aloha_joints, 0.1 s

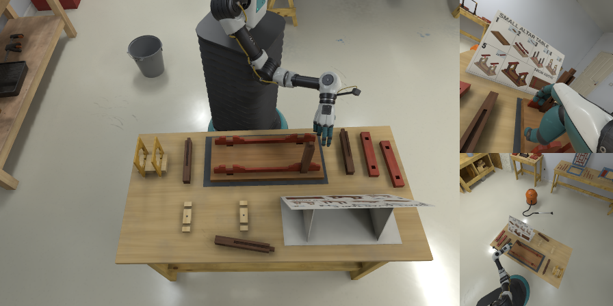R joints 28 -4 78 -59 -81 77, 561 -342 104, 23 -33 -92, 20 -91 37, 56, tips 15 11 124, 24 82 125, 6 83 125, -10 40 65, -21 39 59. Torso joints 343. Base. Camera 634 -1102 1156, -31 42 -85, 86 51 -6
[0.492, -0.075, 1.369, -1.035, -1.419, 1.343, 0.59, 0.015, 0.011, 0.124, 0.024, 0.082, 0.125, 0.006, 0.083, 0.125, -0.010, 0.040, 0.065, -0.021, 0.039, 0.059, 0.343, 0.000, 0.000, 0.000]

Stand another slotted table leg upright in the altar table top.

[0.483, -0.078, 1.372, -0.999, -1.353, 1.174, 0.59, 0.015, 0.011, 0.124, 0.024, 0.083, 0.126, 0.006, 0.083, 0.125, -0.010, 0.040, 0.066, -0.021, 0.039, 0.059, 0.343, 0.000, 0.000, 0.000]
